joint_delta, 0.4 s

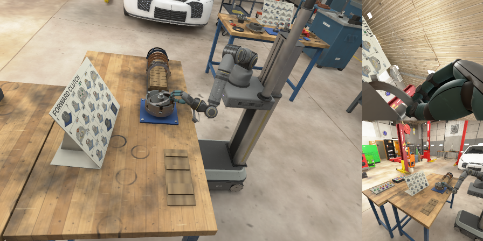R joints -44 62 12 88 -123 100 137, 524 292 983, 85 -38 -35, 39 3 92, 0, tips 14 30 106, 18 42 101, 5 39 100. Torso joints 587. Base. Camera 687 1273 1660, -19 -75 -63, -98 10 17

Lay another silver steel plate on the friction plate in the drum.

R488554496466501514517500t500514495i499493496m499493496
